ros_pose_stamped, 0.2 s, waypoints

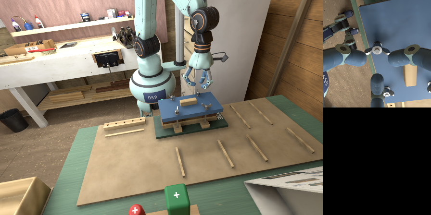R 351 192 174, 0 -3 -100, 76 -65 2, 30, tips 0 -23 133, 20 12 132, -20 12 133. Base. Camera 918 -15 522, -79 4 -61, 14 98 -11
pose: {position: {x: 0.3513, y: 0.1921, z: 0.1739}, orientation: {x: 0.909, y: 0.416, z: -0.007, w: 0.014}}
gripper: {position: 0.0303}
thumb: {thumb_x: 0.0000, thumb_y: -0.0230, thumb_z: 0.1328}
index: {index_x: 0.0203, index_y: 0.0118, index_z: 0.1323}
middle: {middle_x: -0.0198, middle_y: 0.0116, middle_z: 0.1325}
base: {forward: 0.0000, left: 0.0000, turn_left: 0.000}

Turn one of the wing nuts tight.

pose: {position: {x: 0.3512, y: 0.1921, z: 0.1829}, orientation: {x: 0.909, y: 0.416, z: -0.009, w: 0.014}}
index: {index_x: 0.0204, index_y: 0.0118, index_z: 0.1322}
middle: {middle_x: -0.0198, middle_y: 0.0115, middle_z: 0.1326}
base: {forward: 0.0000, left: -0.0001, turn_left: 0.000}
